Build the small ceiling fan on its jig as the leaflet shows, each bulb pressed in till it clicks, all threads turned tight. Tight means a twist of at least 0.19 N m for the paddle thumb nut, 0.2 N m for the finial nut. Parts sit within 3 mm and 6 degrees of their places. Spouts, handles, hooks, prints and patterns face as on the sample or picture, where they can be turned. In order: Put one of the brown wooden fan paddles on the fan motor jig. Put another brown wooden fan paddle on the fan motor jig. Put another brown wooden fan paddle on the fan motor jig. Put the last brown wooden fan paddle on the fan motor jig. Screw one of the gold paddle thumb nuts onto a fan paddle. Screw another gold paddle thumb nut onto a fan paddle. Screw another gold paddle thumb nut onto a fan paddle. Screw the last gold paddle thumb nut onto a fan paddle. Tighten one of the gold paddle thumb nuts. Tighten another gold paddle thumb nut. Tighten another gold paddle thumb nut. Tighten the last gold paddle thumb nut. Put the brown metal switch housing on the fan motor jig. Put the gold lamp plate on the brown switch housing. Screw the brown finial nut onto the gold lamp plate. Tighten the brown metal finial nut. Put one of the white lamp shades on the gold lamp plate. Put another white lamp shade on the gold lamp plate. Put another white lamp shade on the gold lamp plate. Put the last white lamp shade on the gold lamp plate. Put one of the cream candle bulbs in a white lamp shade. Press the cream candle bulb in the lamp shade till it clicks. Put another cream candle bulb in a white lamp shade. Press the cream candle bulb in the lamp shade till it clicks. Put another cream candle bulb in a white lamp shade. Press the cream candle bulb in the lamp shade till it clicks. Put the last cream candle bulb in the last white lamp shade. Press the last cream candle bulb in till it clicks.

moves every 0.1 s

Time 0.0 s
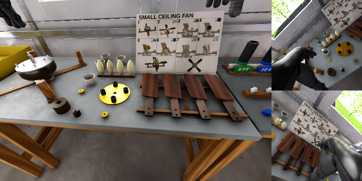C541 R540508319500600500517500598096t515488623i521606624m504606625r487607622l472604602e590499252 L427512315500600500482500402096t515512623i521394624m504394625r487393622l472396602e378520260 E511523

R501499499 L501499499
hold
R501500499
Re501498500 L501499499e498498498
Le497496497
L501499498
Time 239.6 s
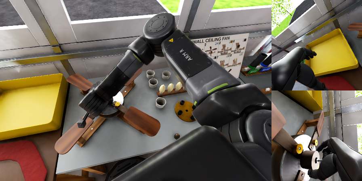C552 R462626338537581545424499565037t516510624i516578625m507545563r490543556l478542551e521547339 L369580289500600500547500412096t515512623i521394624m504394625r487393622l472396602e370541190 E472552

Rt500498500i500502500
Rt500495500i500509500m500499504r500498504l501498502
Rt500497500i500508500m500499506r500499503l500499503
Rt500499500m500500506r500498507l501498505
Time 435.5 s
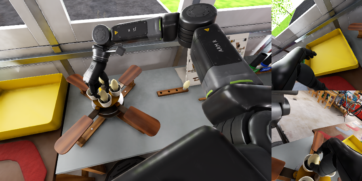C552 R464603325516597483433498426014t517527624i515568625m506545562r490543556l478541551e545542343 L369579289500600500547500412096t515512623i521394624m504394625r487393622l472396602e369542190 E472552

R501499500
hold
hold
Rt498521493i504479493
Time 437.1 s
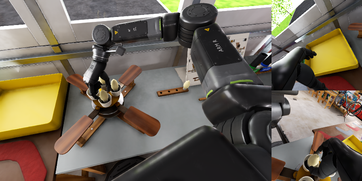C552 R465603325516597483433498426026t515518624i515575625m506543570r490541561l479539556e545542342 L369579289500600500547500412096t515512623i521394624m504394625r487393622l472396602e369542190 E472552

R501497500m500501505r500498503l501500502
R501495500r500498503l500500502
R504494498r500499503
R508495495l500500502
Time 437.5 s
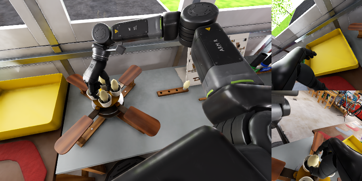C552 R465602325516597483433498426027t515518624i515575625m506544574r490539564l479539558e545541342 L369579289500600500547500412096t515512623i521394624m504394625r487393622l472396602e369542190 E472552

R513496492r500501502
R516498490
R515501492
R511505494
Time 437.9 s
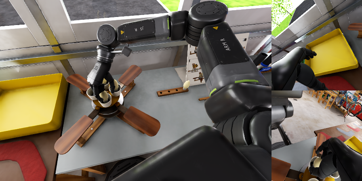C552 R470602322516597483433498426027t515518624i515575625m506544574r490540566l479539559e551540342 L369579289500600500547500412096t515512623i521394624m504394625r487393622l472396602e369542190 E472552

R506505497
hold
hold
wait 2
R501501499
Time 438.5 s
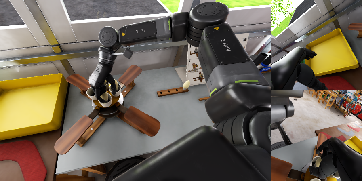C552 R471603321516597483433498426027t515518624i515575625m506544574r490540566l479539559e552541342 L369579289500600500547500412096t515512623i521394624m504394625r487393622l472396602e369542190 E472552

R501503500
R502505500
R502506500
R502508500m500500501
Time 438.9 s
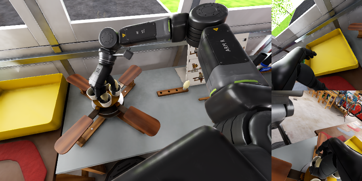C552 R470604321515597483433498426027t515518624i515575625m506543573r490540565l479539559e552542343 L369579289500600500547500412096t515512623i521394624m504394625r487393622l472396602e369542190 E472552

R502510500499500500500
R503512500r500500502
R503513501m500500503
R503515501r499500504
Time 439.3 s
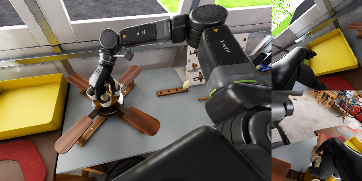C552 R470605322513598483433496426027t515518624i515575625m507543572r490540563l479539559e552543343 L369579289500600500547500412096t515512623i521394624m504394625r487393622l472396602e369542191 E472552

R503517501m499501504
R503519501m499501505
R500500502500500500500r500500505
R501500502499500499500r500500506
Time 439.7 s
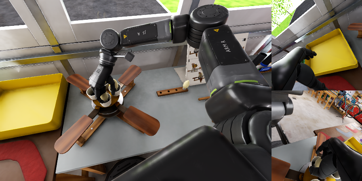C552 R470604322511598485433496426027t515518624i515575625m506543574r490540566l478539559e552543343 L369579289500600500547500412096t515512623i521394624m504394625r487393622l472396602e369542191 E472552

R500501502m500501506r500500506
Rr500500501
hold
Rm500502502r501501499
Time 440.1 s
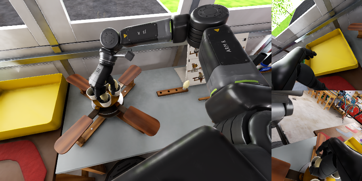C552 R470604322512598484433496426027t515518624i515576625m506543575r490540567l478539559e552542343 L369579289500600500547500412096t515512623i521394624m504394625r487393622l472396602e369542191 E472552

R500502501
R500498501
R500494501
R499491501m499501502
R500491500m499500500
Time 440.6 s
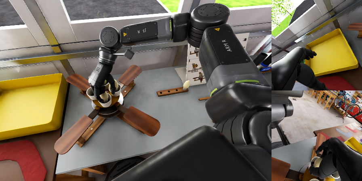C552 R470602321513598483433496426027t515518624i515576625m506545577r491541567l479539559e553542342 L369579289500600500547500412096t515512623i521394624m504394625r487393622l472396602e369542190 E472552

R501494499m500500499r499500499
Rm500500498
Rm500499498
hold
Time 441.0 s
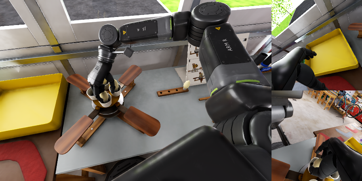C552 R470601321513598483433496426027t515518624i515575625m506544575r490541566l479539559e553541342 L369579289500600500547500412096t515512623i521394624m504394625r487393622l472396602e369542190 E472552

R501498500t500498500i500502500m500499499
R503488501
R506475502
R522475509500501500500i500501500
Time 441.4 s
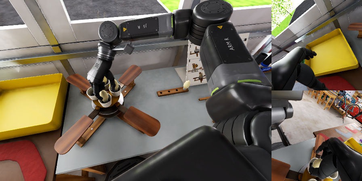C552 R471597322513598483433496426029t515516624i515577625m506543574r490541566l479539559e554539342 L369579289500600500547500412096t515512623i521394624m504394625r487393622l472396602e369542190 E472552

R542487518500503500500
R556503526500506500500
R561512528500509499500
R559517527500510499500
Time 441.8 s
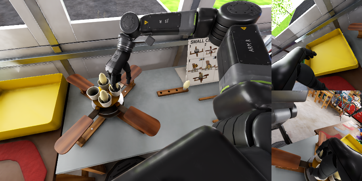C552 R489596331512598482428496431030t515516624i515578625m506543574r490541566l479539559e572540339 L369579289500600500547500412096t515512623i521394624m504394625r487393622l472396602e369542190 E472552

R558520527500510499500
R557521526500510499500
R557521527500510499500e539507479
R557520526500510498500e535508479
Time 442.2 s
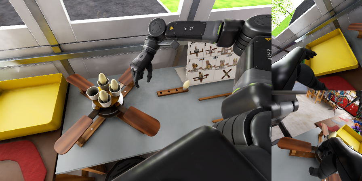C552 R511604341510598480419497442030t515516624i515578625m506543574r490541566l479539559e590545331 L369579289500600500547500412096t515512623i521394624m504394625r487393622l472396602e369542190 E472552

R556520527500510499500e530509480
R556520527500510499500e526510481
R557521527500510499500e522508483
R557521527500510498500
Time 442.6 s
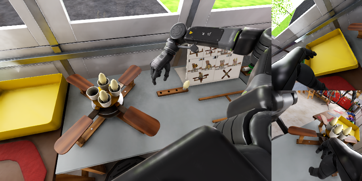C552 R533612352508597479411497454030t515516624i515578625m506543574r490541566l479539559e600548323 L369579289500600500547500412096t515512623i521394624m504394625r487393622l472396602e369542190 E472552

R557521527500511498500
R557520527500511498500
R557520527500510499500
R555520526500509499500
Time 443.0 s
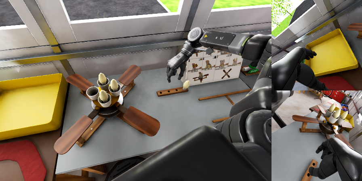C552 R555620362507597477406499467030t515516624i515578625m506543574r490541566l479539559e604551319 L369579289500600500547500412096t515512623i521394624m504394625r487393622l472396602e369542190 E472552

R553519526501509499500
R547517523501508499500
R540514520500506499500
R531511515500503499500
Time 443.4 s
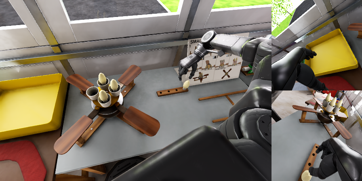C552 R574628372504597477403499478030t515516624i515578625m506543574r490541566l479539559e601555322 L369579289500600500547500412096t515512623i521394624m504394625r487393622l472396602e369542190 E472552

R523508511
R514504506
hold
hold
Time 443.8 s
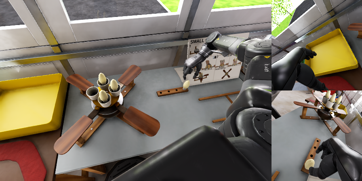C552 R581630375505597477402499478030t515516624i515578625m506543574r490541566l479539559e598557324 L369579289500600500547500412096t515512623i521394624m504394625r487393622l472396602e369542190 E472552

hold
R500499500
R500500500
R499507499
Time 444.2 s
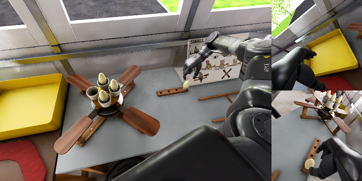C552 R581630375505597477402500478030t515516624i515578625m506543574r490541566l479539559e598557325 L369579289500600500547500412096t515512623i521394624m504394625r487393622l472396602e369542190 E472552

R499516499500501500500e494505504
R499522499e491508506
R499523499
R499520499
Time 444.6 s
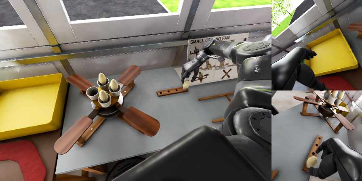C552 R581639375505597476402500479030t515516624i515578625m506543574r490541566l479539559e595560326 L369579289500600500547500412096t515512623i521394624m504394625r487393622l472396602e369542190 E472552

R500515499
R500508499
hold
hold
hold
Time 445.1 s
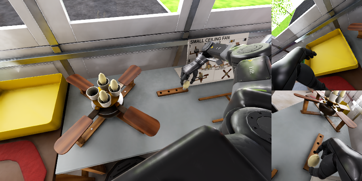C552 R581642374505597477402500479030t515516624i515578625m506543574r490541566l479539559e593563327 L369579289500600500547500412096t515512623i521394624m504394625r487393622l472396602e369542190 E472552

hold
hold
R498499500
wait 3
Rt500505500i500496500
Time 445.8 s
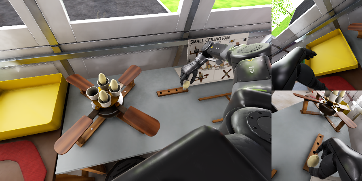C552 R580642375505597477402500479030t515516624i515578625m506543574r490541566l479539559e593563327 L369579289500600500547500412096t515512623i521394624m504394625r487393622l472396602e369542190 E472552

Rt500510500i500490500
Rt500512500i500488500
Rt500504499i500496499
Rt501511497i502489497m500500498r500500498l500500498
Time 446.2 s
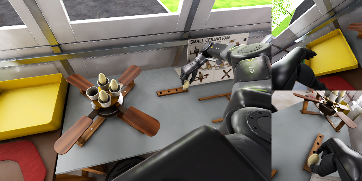C552 R580642375505597477402500479017t515525625i515569625m506543574r490541566l479539559e593563327 L369579289500600500547500412096t515512623i521394624m504394625r487393622l472396602e369542190 E472552

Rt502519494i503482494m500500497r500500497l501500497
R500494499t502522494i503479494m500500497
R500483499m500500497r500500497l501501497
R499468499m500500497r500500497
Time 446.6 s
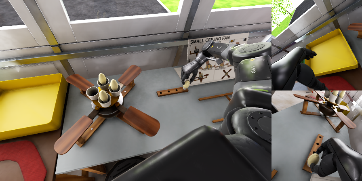C552 R580640374505597476402500479014t515527624i516568625m506543571r490540563l479539556e594561327 L369579289500600500547500412096t515512623i521394624m504394625r487393622l472396602e369542190 E472552

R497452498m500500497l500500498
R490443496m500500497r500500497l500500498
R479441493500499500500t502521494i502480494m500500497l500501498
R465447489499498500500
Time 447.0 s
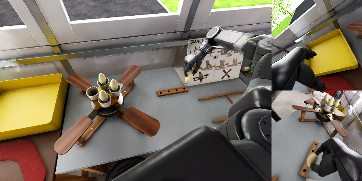C552 R577620373505597477402500479012t515528624i516566625m506543567r490540560l478540553e602552321 L369579289500600500547500412096t515512623i521394624m504394625r487393622l472396602e369542190 E472552

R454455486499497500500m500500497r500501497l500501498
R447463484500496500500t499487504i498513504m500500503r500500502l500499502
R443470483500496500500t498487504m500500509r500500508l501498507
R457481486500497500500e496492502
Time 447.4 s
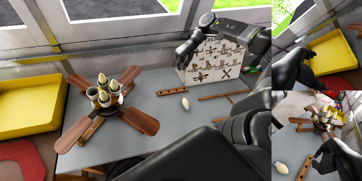C552 R557605368507597477403500474004t516534623i516561624m506543569r490540561l479540555e605548319 L369579289500600500547500412096t515512623i521394624m504394625r487393622l472396602e369542190 E472552

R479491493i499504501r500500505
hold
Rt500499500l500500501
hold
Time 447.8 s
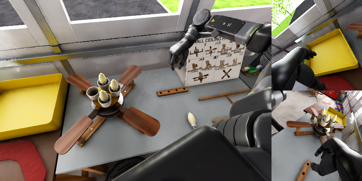C552 R552603366507597477404500473011t515529624i515566625m506543574r490540566l479539559e604547319 L369579289500600500547500412096t515512623i521394624m504394625r487393622l472396602e369542190 E472552

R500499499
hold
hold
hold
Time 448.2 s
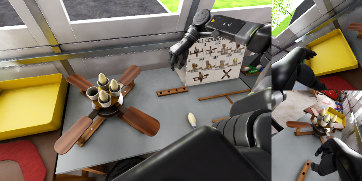C552 R552603366506597477404500473011t515529624i515566625m506543574r490540566l479539560e604547319 L369579289500600500547500412096t515512623i521394624m504394625r487393622l472396602e369542190 E472552

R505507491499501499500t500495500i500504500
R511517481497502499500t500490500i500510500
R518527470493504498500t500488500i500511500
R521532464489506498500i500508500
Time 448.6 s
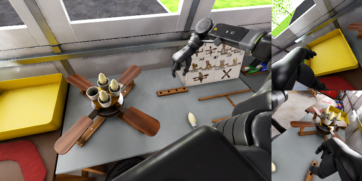C552 R557610358508595471403501476026t515519624i515576625m506543574r490540566l479539560e608549315 L369579289500600500547500412096t515512623i521394624m504394625r487393622l472396602e369542190 E472552

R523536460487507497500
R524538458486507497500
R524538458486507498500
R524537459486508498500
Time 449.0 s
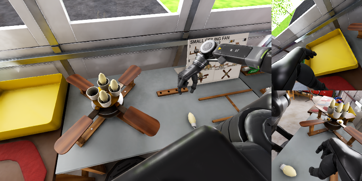C552 R566625341507588453401500486029t515516624i515578625m506543574r490540566l479539560e614553308 L369579289500600500547500412096t515512623i521394624m504394625r487393622l472396602e369542190 E472552

R523536461487508499500
R522534463487507499500
R519530468489505499500
R516525473492504499500
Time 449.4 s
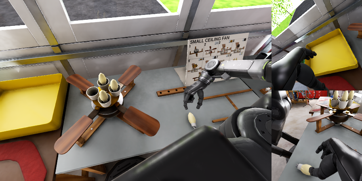C552 R574638327503579439400500495030t515516624i515578625m506543574r490540566l479539560e616554304 L369579289500600500547500412096t515512623i521394624m504394625r487393622l472396602e368542190 E472552

R512519479495503500500
R509514484497502500500
R504507491
hold
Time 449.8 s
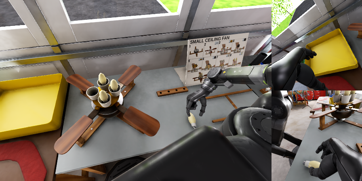C552 R577643321502577436400500497030t515516624i515578625m506543574r490540566l479539560e616555304 L369579289500600500547500412096t515512623i521394624m504394625r487393622l472396602e369542190 E472552

hold
hold
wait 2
R500500501
hold
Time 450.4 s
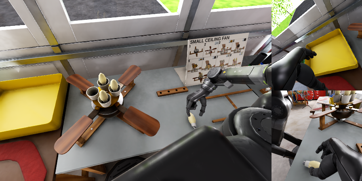C552 R577643321502577436400500497030t515516624i515578625m506543574r490540566l479539560e616555304 L369579289500600500547500412096t515512623i521394624m504394625r487393622l472396602e369542190 E472552

hold
hold
R499509500
R500518500
R500524500500501500500
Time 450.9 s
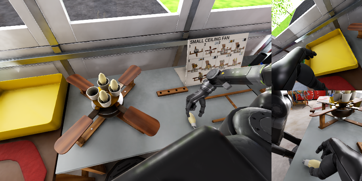C552 R577646321502577436400500497030t515516624i515578625m506543574r490540566l479539560e615556306 L369579289500600500547500412096t515512623i521394624m504394625r487393622l472396602e369542190 E472552

R500522500
R500518500
R499513500e495508505
R499507500
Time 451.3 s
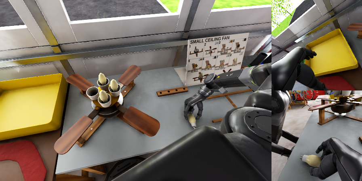C552 R578654321501577436400500498030t515516624i515578625m506543574r490540566l479539560e611559310 L369579289500600500547500412096t515512623i521394624m504394625r487393622l472396602e369542190 E472552

hold
hold
R500499500
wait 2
Rt500504500i500498500
Rt500510500i500492500
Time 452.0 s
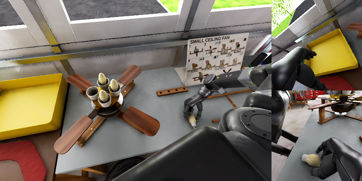C552 R578655321501577436400500498029t515517624i515577625m506543574r490540566l479539560e611559310 L369579289500600500547500412096t515512623i521394624m504394625r487393622l472396602e369542190 E472552

Rt500512500i500488500
Rt500503500i500497500
Rt501509498i501491498m500500498r500500498l500500498
Rt502517495i503483495m500500497r500500497
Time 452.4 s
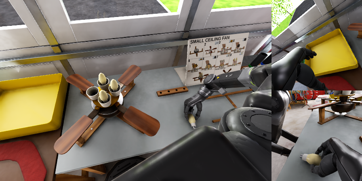C552 R578654321501577436400500498018t515524624i515571625m506543574r490540566l479539559e612559310 L369579289500600500547500412096t515512623i521394624m504394625r487393622l472396602e369542190 E472552

R499498500t502522494i503479494m500500497l501500497
R499488500m500500497r500500497l501501497
R499474500t502521494i502478494m500500497r500500497
R498457500m500500497r500500497l500500498
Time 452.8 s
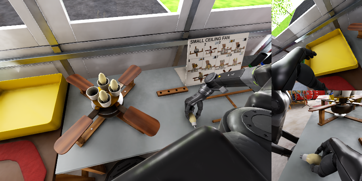C552 R578650321501577436400500498016t515526624i516569625m506543570r490540562l479540556e614557308 L369579289500600500547500412096t515512623i521394624m504394625r487393622l472396602e369542190 E472552

R493446500501500500500m500500497r500500497l500500498
R482441501504498500500
R469443502508496500500m500500497r500501497l500501498
R456451503514492501500
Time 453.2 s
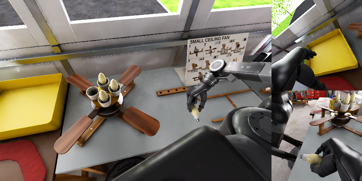C552 R571629322503580441400500495016t515526624i515569625m506543566r490540559l479540554e621552296 L369579289500600500547500412096t515512623i521394624m504394625r487393622l472396602e368542190 E472552

R447458503518490502500
R441465503521488503500m500501498r500501498l500501498
R440470503522488504500
R439473503522488505500
